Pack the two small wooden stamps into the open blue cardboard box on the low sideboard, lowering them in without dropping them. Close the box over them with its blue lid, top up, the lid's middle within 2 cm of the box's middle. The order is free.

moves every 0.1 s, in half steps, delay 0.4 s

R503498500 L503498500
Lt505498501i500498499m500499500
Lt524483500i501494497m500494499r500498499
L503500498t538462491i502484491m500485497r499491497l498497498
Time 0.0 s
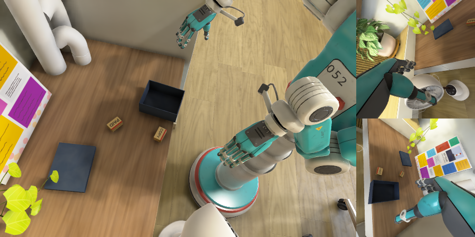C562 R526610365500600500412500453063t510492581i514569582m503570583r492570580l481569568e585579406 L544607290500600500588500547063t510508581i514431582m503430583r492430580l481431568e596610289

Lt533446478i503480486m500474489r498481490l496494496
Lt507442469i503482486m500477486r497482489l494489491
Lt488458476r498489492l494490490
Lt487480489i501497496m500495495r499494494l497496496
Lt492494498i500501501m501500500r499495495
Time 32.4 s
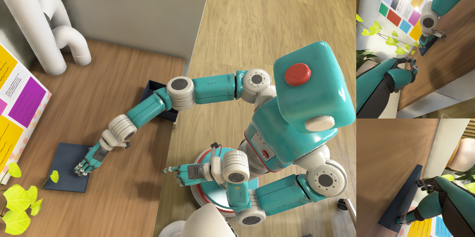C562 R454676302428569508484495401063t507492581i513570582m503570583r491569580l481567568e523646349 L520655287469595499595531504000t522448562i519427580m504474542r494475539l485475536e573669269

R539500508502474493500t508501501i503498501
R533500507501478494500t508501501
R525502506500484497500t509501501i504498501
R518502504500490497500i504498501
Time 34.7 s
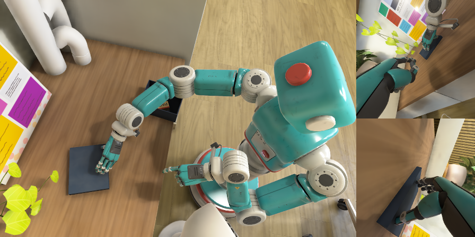C562 R466676304433573487514496401063t509491581i514570582m503570583r491569580l481567568e525647360 L520655287469595499595531504000t522448562i519427580m504474542r494475539l485475536e573669269

R535506519504472489500i504493502
R533506520506472488500
R533504520506472488500t513503501i499504499
R531502521506472488500t514503501i498508498
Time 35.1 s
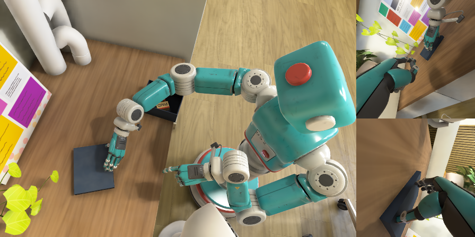C562 R471676306439577478529496404063t509493581i513566583m503570583r491569580l481567568e525648363 L520655287469595499595531504000t522448562i519427580m504474542r494475539l485475536e573669269

R530502523506472488500i498508498
R528502524506472488500t515504501
R527502525506474488500t515505500i499502499
R526502528507474490500t513505500
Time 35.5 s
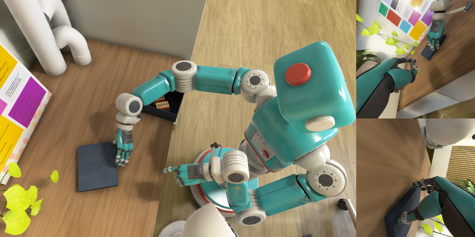C562 R477676310450582471547497412063t507492581i516563584m503570583r491569580l481567568e526647366 L520655287469595499595531504000t522448562i519427580m504474542r494475539l485475536e573669269

R527498525508474491500t494499500
R523498520508478491500t490496500
R518496517507484492500t491496500
R510488510t494498499
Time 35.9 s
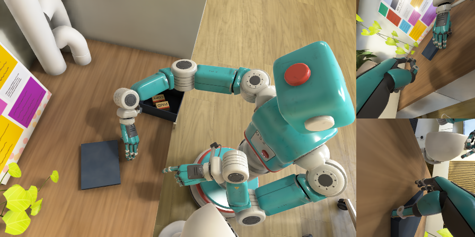C562 R482677315463587467563497423063t521496582i514568582m503570583r491569580l481567568e526647367 L520655287469595499595531504000t522448562i519427580m504474542r494475539l485475536e573669269

R505480504502500499500e495484496
R504472499500510497500t498500500
R504468499501520494500
R502472499501528492500
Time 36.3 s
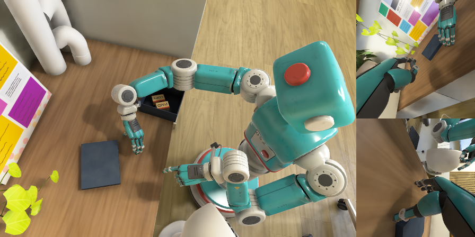C562 R486677319473590467573497432063t512492581i514567583m503570583r491569580l481567568e526646366 L520655287469595499595531504000t522448562i519427580m504474542r494475539l485475536e573669269

R496480501500532490500
R491488502500534490500
R488494501500536490500
R488498501500536490500
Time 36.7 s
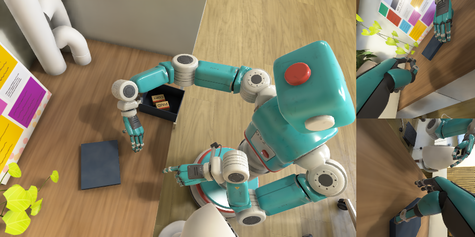C562 R486671319473591470567495426063t510492581i514568583m503570583r491569580l481567568e526643368 L520655287469595499595531504000t522448562i519427580m504474542r494475539l485475536e573669269

R487500503500534490500
R487500503502534489500
R487498503502536489500
R487498503500536490500
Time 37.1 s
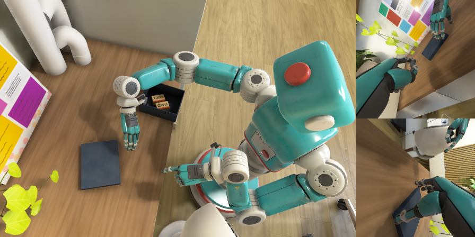C562 R484669320473594477545491411063t510492581i514568583m503570583r491569580l481567568e527642371 L520655287469595499595531504000t522448562i519427580m504474542r494475539l485475536e573669269

R487500503500534490500
R487500503502534489500
R487498503502534489500
R486498501501534492500
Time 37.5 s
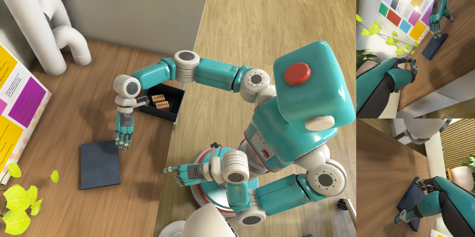C562 R480669320476596484520488403063t510492581i514568583m503570583r491569580l481567568e527642371 L520655287469595499595531504000t522448562i519427580m504474542r494475539l485475536e573669269

R486498501501536492500 L501502502
R487498503500536490500 L494512505500498500500e501500494
R487498503500534490500 L486524508500498497500e502498486
R487500503502534489500 L476536511501496494500e502494483
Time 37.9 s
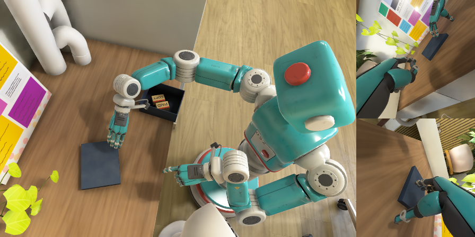C562 R477670321481598490494488401063t510492581i514568583m503570583r491569580l481567568e527641371 L520655287469595499595531504000t522448562i519427580m504474542r494475539l485475536e573669269

R487500503502534489500 L468546514501496494500e499492483
R487498503500536490500 L468552517501496494500e496490485
R487498503500536490500 L468552517501496494500e493488490
R487498503500534490500 L473542513502496496500e491490502
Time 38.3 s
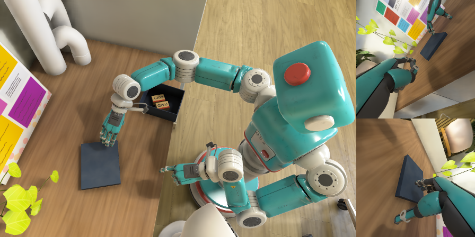C562 R473670322486599495468490406063t510492581i514568583m503570583r491569580l481567568e526640371 L518659289471596498595529505000t522448562i519427580m504474542r494475539l485475536e574669268

R487500503500532490500 L482532509500496497500
R491498502501528492500 L491516504
R494498502501520494500
R498498501500512497500 L503498500
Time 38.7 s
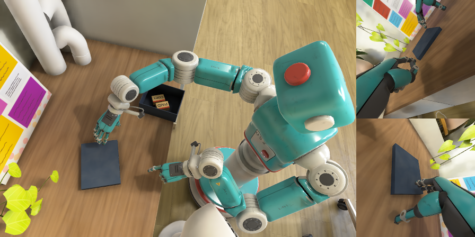C562 R469670323493600498444494418063t510492581i514568583m503570583r491569580l481567568e525639369 L510670292475597498596525508000t522448562i519427580m504474542r494475539l485475536e573667265

hold
R504498499
hold
hold
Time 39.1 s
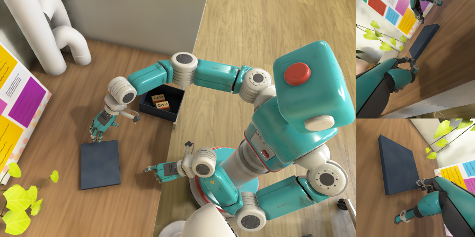C562 R467670323499600499430498429063t510492581i514568583m503570583r491569580l481567568e524638366 L508673293476597497597524510000t522448562i519427580m504474542r494475539l485475536e572667266

hold
hold
R502498499
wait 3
R512498503500506500500 L487496493501496494500
R522498509500512500500e505494519 L471494485503494490500
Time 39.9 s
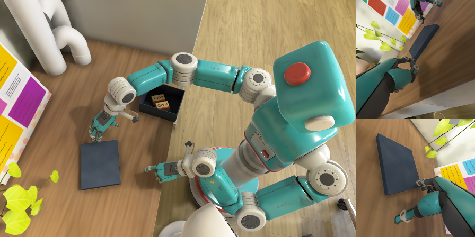C562 R467670323499600499429498430063t510492581i514568583m503570583r491569580l481567568e524638365 L508673293476597498597524510000t522448562i519427580m504474542r494475539l485475536e572667266

R529498515500518500500 L456492478503490485500e464454505
R535496519500522500500 L445490471504488482500e455432504
R536496518500524500500 L439488469503486480500e451418512
R536496518500522500500 L441490469503486480500e455412527
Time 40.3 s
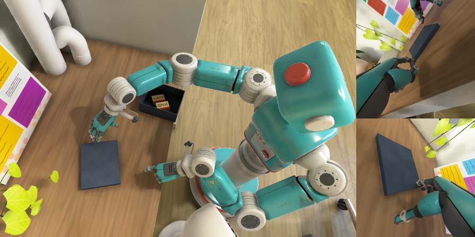C562 R467670323499600499428498431063t510492581i514568583m503570583r491569580l481567568e524638366 L507673293478597497597523511000t522448562i519427580m504474542r494475539l485475536e571666267

R531498514500518500500 L454492472503488485500e465422537
R523498510500514500500 L469492479504490489500e478436544
R514498505 L486496488e485458534
R508498501 L498498494500498497500
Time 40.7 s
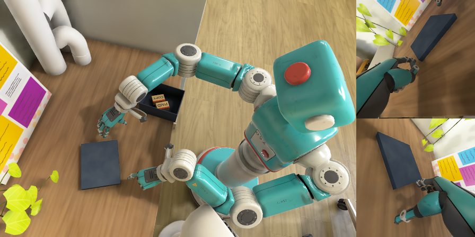C562 R473670327499600499418498443063t510492581i514568583m503570583r491569580l481567568e528637374 L495671288491600498598509519000t522448562i519427580m504474542r494475539l485475536e563653268

R506498501500502500500
hold
hold
hold
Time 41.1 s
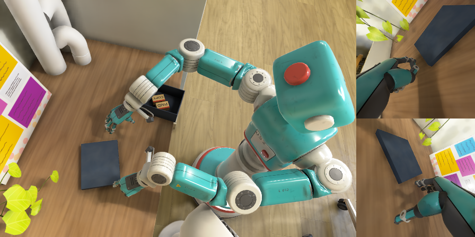C562 R477670329499600499413498451063t510492581i514568583m503570583r491569580l481567568e530636379 L487670284500600500597500526000t522448562i519427580m504474542r494475539l485475536e558640275

hold
hold
L512498499
hold
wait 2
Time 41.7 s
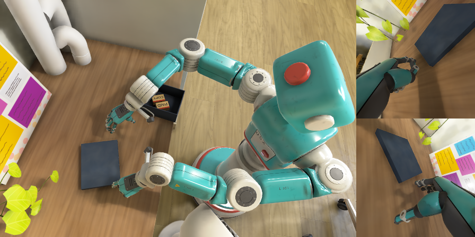C562 R478670330499600499412499452063t510492581i514568583m503570583r491569580l481567568e530636379 L487670283500600500597500526000t522448562i519427580m504474542r494475539l485475536e557639276

R503508500500496500500 L507508502500496500500
R503518500500492500500 L507520502500494500500
R504528499501492502500 L508528504500494500500
R504532499501494502500 L508532504500496500500e502504506
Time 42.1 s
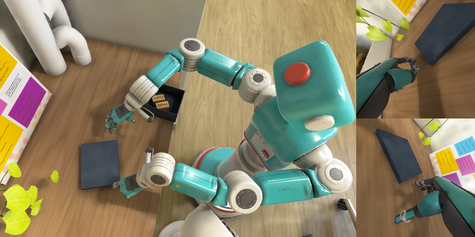C562 R478670330499600499412499452063t510492581i514568583m503570583r491569580l481567568e530636379 L487670283500600500597500526000t522448562i519427580m504474542r494475539l485475536e558640275

R503528498500496500500 L510528503
R504520495 L508518501
R506510491 L506510508
R506502488 L504502512
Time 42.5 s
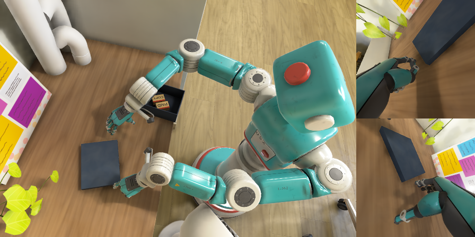C562 R478674330499600499414498448063t510492581i514568583m503570583r491569580l481567568e530638379 L487674284500600500596500529000t522448562i519427580m504474542r494475539l485475536e558641276

R504498489 L504498509
R504498495 L508498507
R502498509500496500500 L513498513500502503500e502498489
R501498524500488500500 L521498524500508503500e503500475
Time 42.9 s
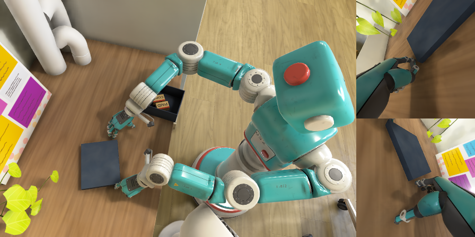C562 R478678329499600499415499447063t510492581i514568583m503570583r491569580l481567568e530639378 L487679285500600500595500530000t522448562i519427580m504474542r494475539l485475536e558642277

R497498542500480500500i501503499 L528498539498514504500e505500474
R494498558501476502500 L534500555499520506500e504504479
R491498564501474502500i501504499 L535500562499522506500i502500500
R491498564500472500500i502504499 L533500563499522506500i502500500
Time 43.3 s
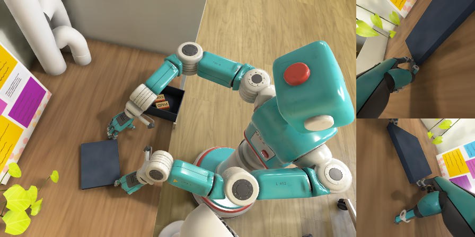C562 R478678328499600499416499446063t510492581i513567583m503570583r491569580l481567568e530640378 L487679287500600500596500530000t522448562i518427580m504474542r494475539l485475536e557641278

R490498563500472500500 L530500563499522506500
R490498560500472500500 L529500564501522504500
R491498557501472502500i502502499 L529500564501522504500i503499500
R491498554501472502500 L526500561501520504500
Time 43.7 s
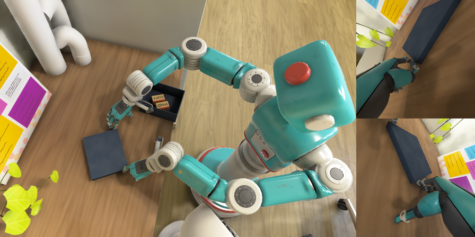C562 R476678339499600499426499433063t510492581i513568582m503570583r491569580l481567568e533638383 L493679298496600499598504517000t522448562i518428580m504474542r494475539l485475536e559642272

R494498542501478502500 L519500548501516504500i503498499
R496498528500484500500i502503499 L514500535501512504500i502500499
R496498518 L514498512
R495496514 L515498493i501497499
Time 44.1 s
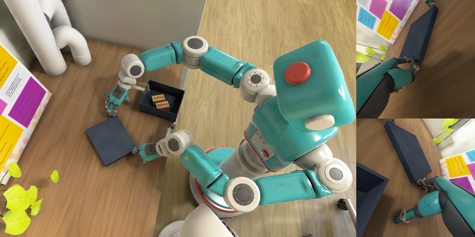C562 R473678353499600499440498420063t510492581i513570582m503570583r491569580l481567568e534639383 L498680311493600500600507501000t522448562i518429581m504474542r494475539l485475536e559644274

R494494512i500501500 L515496486500502500500
R497492510i499499500 L510492487i499499500
R500482503 L506482491i498501500
R502474496501504502500i499499500 L498474491
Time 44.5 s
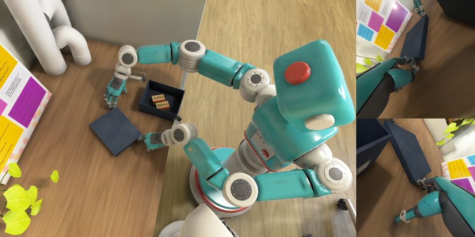C562 R471679360499600498450498413063t510492581i515570582m503570583r491569580l481567568e531639380 L501680319490599501599510493000t522448562i520429580m504474542r494475539l485475536e559645276

R495472484501512502500 L485468484
R487474473500520500500 L472468476e494474505
R479480463500528500500 L467476473e493470508
R474486457500534500500 L472484476e494476509
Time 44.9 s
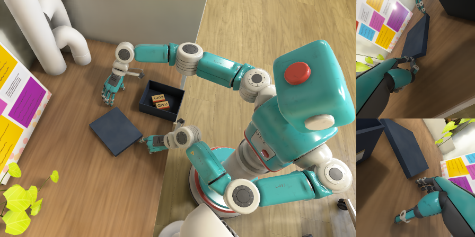C562 R469677362499600498450498413063t510492581i514570582m503570583r491569580l481567568e529639377 L503678317490599501599510492000t522448562i520427580m504474542r494475539l485475536e559645273

R473490455500536500500 L485490487e497486510
R474490457500534500500
R481492465500526500500 L503498498
R488494474500520500500
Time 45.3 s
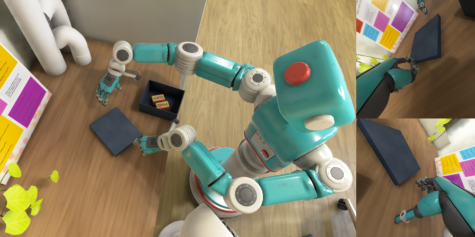C562 R466672357499600499439499421063t510492581i514570582m503570583r491569580l481567568e528637375 L497673312490600501599510492000t522448562i519428580m504474542r494475539l485475536e558639273

R496494485500512503500
R502496493
R506498498500502500500
hold
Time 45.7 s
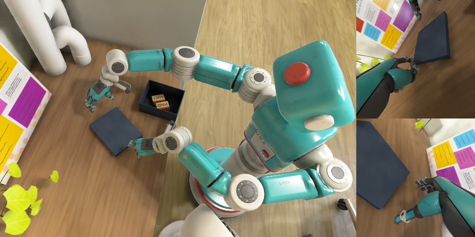C562 R459671349500600499422499437063t510492581i514570582m503570583r491569580l481567568e525636369 L495671311490599501599510492000t522448562i519428580m504474542r494475539l485475536e558637273

hold
hold
hold
R509498498 L502498499
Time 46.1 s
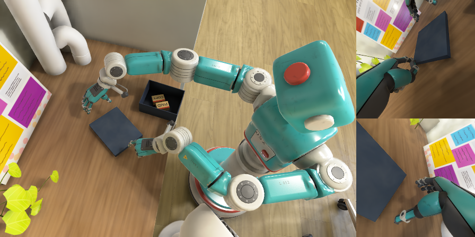C562 R457670347499600499419499442063t510492581i514570582m503570583r491569580l481567568e524636367 L495671311490599501599510492000t522448562i519428580m504474542r494475539l485475536e558637273

R510498497
L503498500
hold
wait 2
R506500498500498500500 L503500498499506498500
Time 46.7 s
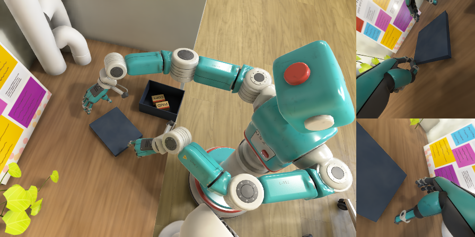C562 R458670347499600499419499442063t510492581i514570582m503570583r491569580l481567568e525636368 L494671311490599501599510492000t522448562i519428580m504474542r494475539l485475536e558637274

R508504497500494500500 L504502495499514496500
R506508495500494500500 L502502493499524496500
R506508495500494500500 L502502493499530496500
R508510494501494502500 L504502492498532494500
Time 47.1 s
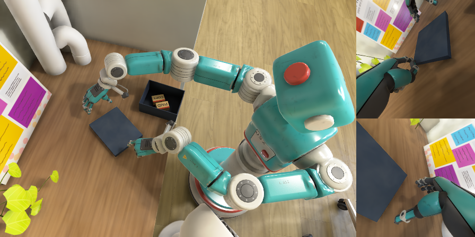C562 R458670347499600499419499442063t510492581i514570582m503570583r491569580l481567568e525636368 L494671311490600501599510491000t522448562i519428580m504474542r494475539l485475536e558637274

R509514496501494502500 L504502492498532494500
R508516497 L502502493498532494500e498496514
R508516494500498500500 L502504493498532494500
R509512496 L502512496499524496500
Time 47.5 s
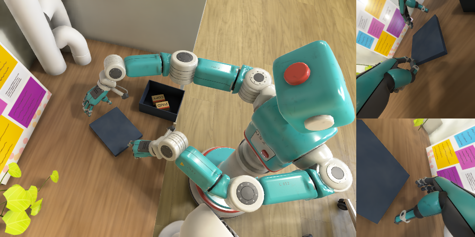C562 R458672346499600499421499438063t510492581i514570582m503570583r491569580l481567568e524636366 L494672309494600501596506473000t522448562i519428580m504474542r494475539l485475536e558638273

R509510498 L503520498499518498500
R509508498 L504524499499510498500
R510506497 L506522501
R510502497 L504512502
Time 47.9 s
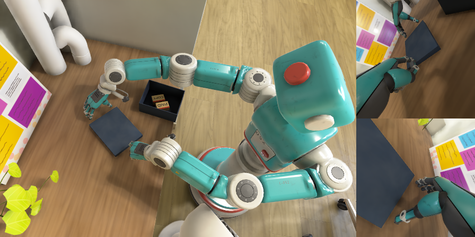C562 R458676345499600500423499436063t510492581i514570582m503570583r491569580l481567568e524638364 L493673308499600501588501452000t522448562i519428580m504474542r494475539l485475536e557637275

R512498496 L504502502
R512498493 L504498505
R512498493 L504498505
R512498493 L504498505
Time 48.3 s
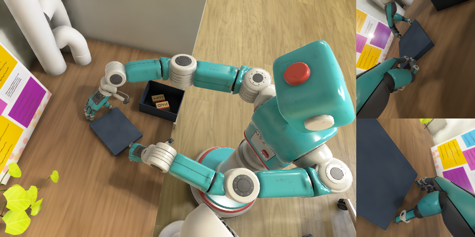C562 R458678345499600500423499436063t510492581i514570582m503570583r491569580l481567568e524639365 L493678308500600500585500447000t522448562i519428580m504474542r494475539l485475536e557640279

R511496494 Li501500500
Rt502500500
Rt503500500 Li501496499
Ri502500500 Li501495499
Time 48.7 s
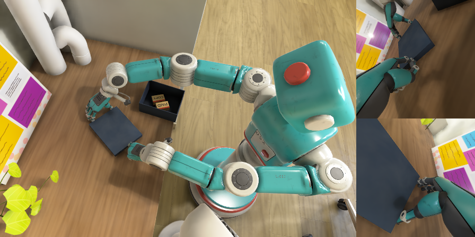C562 R459678344499600500423499436063t509492581i513570582m503570583r491569580l481567568e525640366 L492679309500600500585500447000t522448562i518430580m504474542r494475539l485475536e557639282

Rt504500500
R508496497i502499500 L510496500i501494498
R508488497t504500500i503499500 L508490501
R508478497t505500500i503498501 L508478501i501492498
R507462500i502497501 L510460500
R507446500i502496502 L510444500i502490496
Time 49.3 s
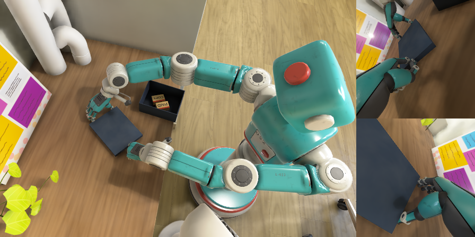C562 R460678344499600500423499436063t508493581i513570581m503570583r491569580l481567568e525640367 L491679310500600500585500447000t522448562i518432582m504474542r494475539l485475536e557639284

R509434498498498501500i502495502 L510434500i502489495
R512430499t504500500i502494501 L514430505i502489495e500460493
R522442506500492500500 L528440517501502502500i502488494e501462472
R534458515500486500500t504501500i502496501 L543458527i502487493e504472459
